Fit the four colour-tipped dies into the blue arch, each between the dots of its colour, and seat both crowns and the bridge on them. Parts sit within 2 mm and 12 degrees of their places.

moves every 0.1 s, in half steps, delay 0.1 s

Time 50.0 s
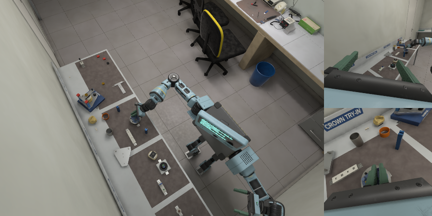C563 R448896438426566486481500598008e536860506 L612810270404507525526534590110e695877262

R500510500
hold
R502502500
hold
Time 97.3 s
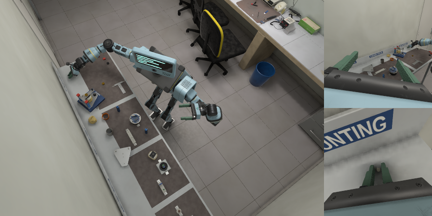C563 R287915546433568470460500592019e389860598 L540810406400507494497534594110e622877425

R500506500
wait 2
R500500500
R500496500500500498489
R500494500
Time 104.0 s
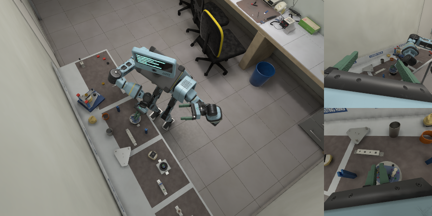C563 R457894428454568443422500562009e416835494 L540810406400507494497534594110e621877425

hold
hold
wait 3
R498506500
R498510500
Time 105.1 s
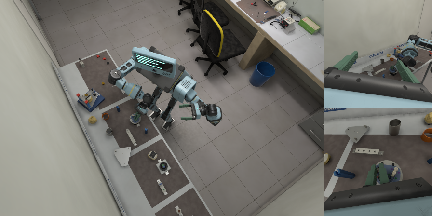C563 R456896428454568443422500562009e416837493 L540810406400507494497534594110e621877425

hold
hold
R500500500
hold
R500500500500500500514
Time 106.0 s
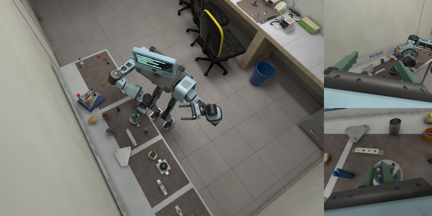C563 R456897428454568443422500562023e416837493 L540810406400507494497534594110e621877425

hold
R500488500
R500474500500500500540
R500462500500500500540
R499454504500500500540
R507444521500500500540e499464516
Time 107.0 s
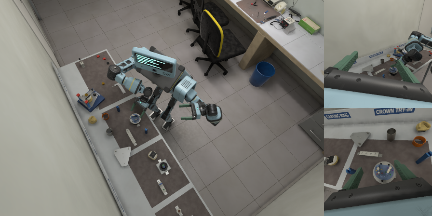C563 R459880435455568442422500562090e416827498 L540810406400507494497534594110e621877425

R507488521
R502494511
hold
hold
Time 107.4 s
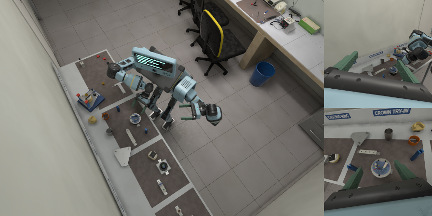C563 R461877441455568443422500562090e415825499 L540810406400507494497534594110e621877425

hold
hold
hold
hold
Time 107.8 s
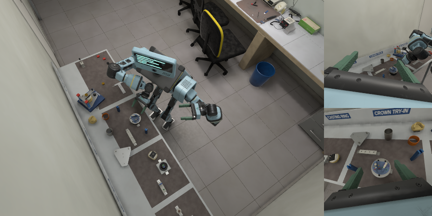C563 R461877441455568443422500562090e415825499 L540810406400507494497534594110e621877425

hold
hold
hold
hold
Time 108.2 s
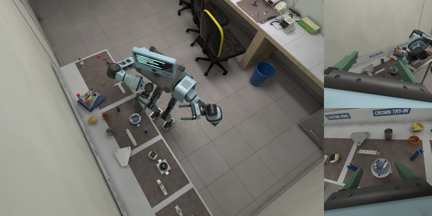C563 R461877441455568443422500562090e415825499 L540810406400507494497534594110e621877425

done
